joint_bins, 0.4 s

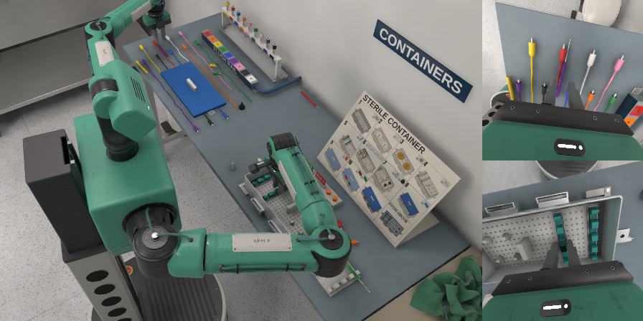R joints 89 22 -94 108 86 -86 74, 496 -10 65, 1 0 -100, -22 98 0, 18. L joints 107 94 -114 49 -86 84 57, 317 926 58, 1 -1 -100, 98 21 0, 22. Torso joints 603. Base. Camera 83 -794 1274, 21 60 -77, 94 -34 0

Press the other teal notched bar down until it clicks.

129 128 129 128 129 127 128 41 128 128 128 128 128 128 128 51 128 128 128 128
